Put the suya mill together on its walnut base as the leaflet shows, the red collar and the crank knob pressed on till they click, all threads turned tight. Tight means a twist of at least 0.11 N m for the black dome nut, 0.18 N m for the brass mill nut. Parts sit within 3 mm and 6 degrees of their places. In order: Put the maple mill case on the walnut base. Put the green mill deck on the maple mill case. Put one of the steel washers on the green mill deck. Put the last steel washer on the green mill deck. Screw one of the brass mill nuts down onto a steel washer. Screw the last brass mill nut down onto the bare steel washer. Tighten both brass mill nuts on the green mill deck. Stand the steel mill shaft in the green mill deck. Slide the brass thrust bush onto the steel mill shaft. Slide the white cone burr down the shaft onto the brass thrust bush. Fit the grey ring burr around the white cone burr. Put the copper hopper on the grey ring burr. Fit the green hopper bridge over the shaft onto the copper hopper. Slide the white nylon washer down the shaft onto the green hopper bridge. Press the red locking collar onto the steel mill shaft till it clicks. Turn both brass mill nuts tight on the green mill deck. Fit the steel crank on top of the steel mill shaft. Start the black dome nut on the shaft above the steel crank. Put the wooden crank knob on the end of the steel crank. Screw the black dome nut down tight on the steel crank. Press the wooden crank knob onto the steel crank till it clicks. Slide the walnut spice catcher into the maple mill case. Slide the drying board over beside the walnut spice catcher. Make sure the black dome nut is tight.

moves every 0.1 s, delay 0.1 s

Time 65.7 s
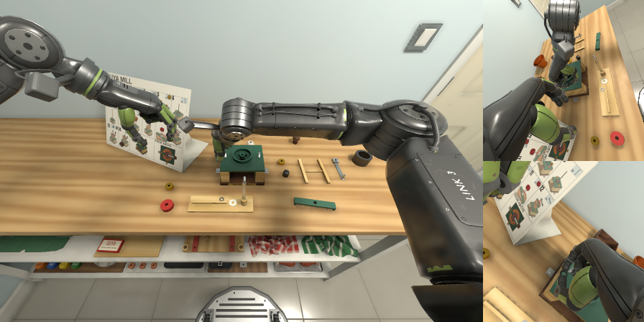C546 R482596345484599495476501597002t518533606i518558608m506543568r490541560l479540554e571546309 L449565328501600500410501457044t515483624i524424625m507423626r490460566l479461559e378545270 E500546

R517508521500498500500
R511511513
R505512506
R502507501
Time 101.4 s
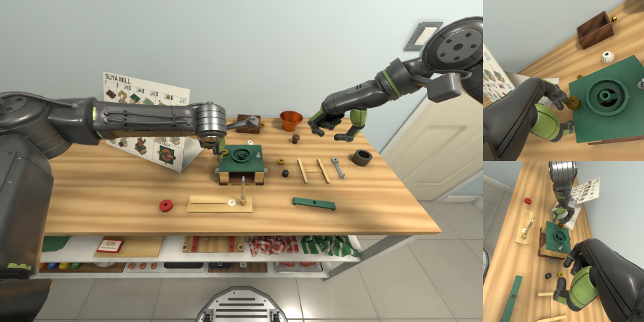C546 R553565328499600500409500542010t517529606i517565608m507544574r490540566l479539559e624545270 L481600349500600501526501403030t516475624i524428626m506431626r490457556l478458551e415540303 E500546

L526500508i500509499
L513499515i500511498m500502499
L497499520i500504499
L485499513i500498500m500503499r500501502l500501501e494499498
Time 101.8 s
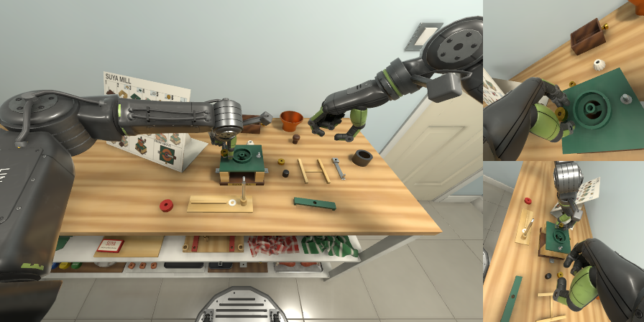C546 R553565328499600500409500542010t517529606i517565608m507544574r490540566l479539559e624545270 L489600354500600500526500403029t516475624i524433625m506429626r490457556l478458551e423541306 E500546

L480499501m500501500r500502504l500501504
L477499496t497498499m500499500r500501503l500501503
L476500494t492495499m500499500r500500503l500500503
L484500483t491491498i500499500r500500502
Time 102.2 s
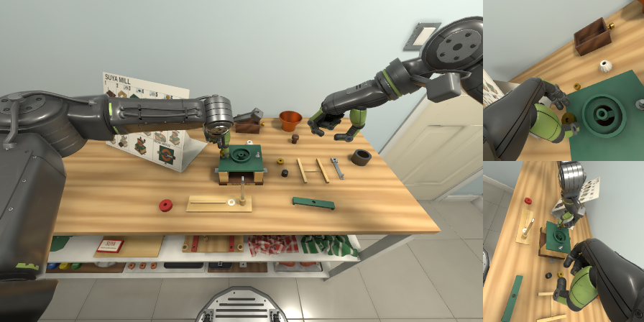C546 R552565329499600500409499542010t517529606i517565608m507544574r490540566l479539559e623545271 L483600357501600500526500403036t522483625i524432625m506431625r490459559l478459554e417541304 E500546

L497499473t495492499l501500501
L512498481t500499500r500501503l501500502
L521498496
L526499505r500501503e525498509
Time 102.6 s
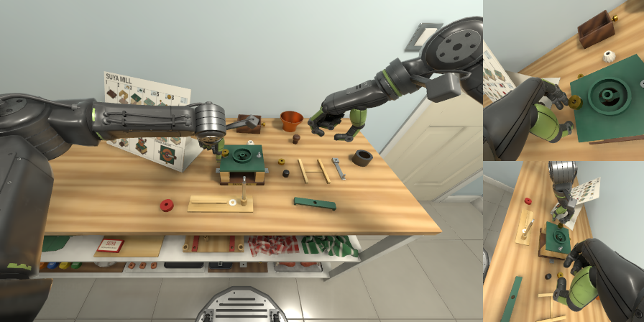C546 R553565329500600500409500542010t517529606i517565608m507544574r490540566l479539559e624545271 L481600349500600500527500404029t513474624i523430625m506431625r490459562l478460556e415541303 E500546

L526500509t501501500i501507499r500500502l500501501
L513500516i500509499
L498499521i500503500m501505499l500501501
L485499513500500500500i500500501
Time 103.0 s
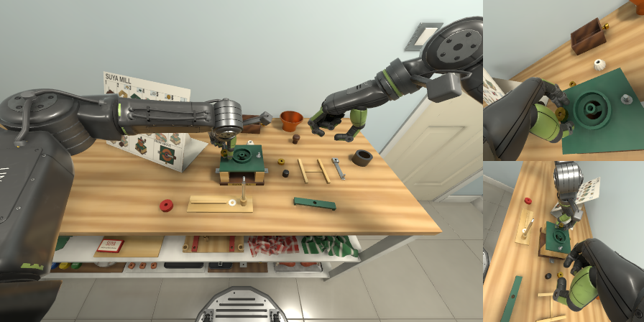C546 R553565328499600500409500542010t517529606i517565608m507544574r490540566l479539559e624545270 L489600355500600500526500404030t515475624i524431625m506429625r490460565l478460557e423541306 E500546

L479499501i500499500r500500501l501500501
L476499496t497498500l501500501
L476500493t493495500
L484500483t492490499e487496494
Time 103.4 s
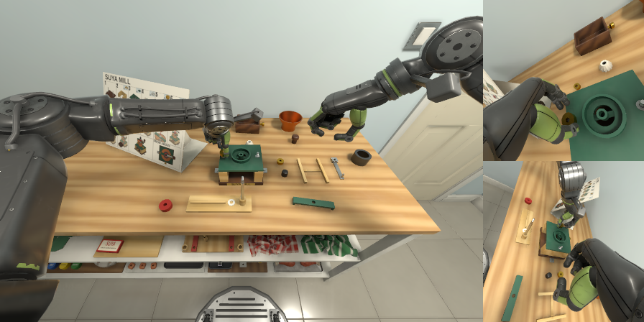C546 R552565329499600500409499542010t517529606i517565608m507544574r490540566l479539559e623545271 L482600357500600500526500403037t520483625i524431625m507431625r490460565l479461558e417541304 E500546

L497499473t497493499e493494496
L512499481t500499499l500500501e506496502
L521499496t502501500m500499500
L526499505
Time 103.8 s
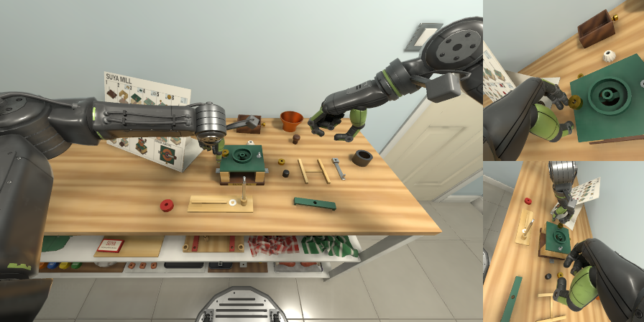C546 R553565329500600500409500542010t517529606i517565608m507544574r490540566l479539559e624545271 L481600349500600500527500404029t513474624i523430625m507431625r490460566l479461559e416540303 E500546

L527499509
L513499516i500509499m500501500
L498499521i500503500m500505499
L485499513i500500501
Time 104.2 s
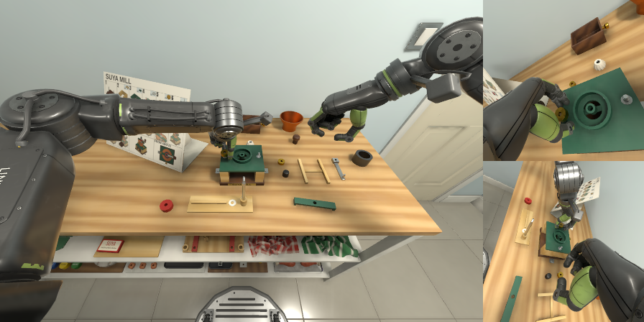C546 R553566328499600500409500542010t517529606i517565608m507544574r490540566l479539559e624545270 L489600354500600500526500404031t515476624i524431625m507429625r490460566l479461560e423541306 E500546

L479499501i500499500
L476499496
L476500493t492495499
L484500483t492490499e485495493
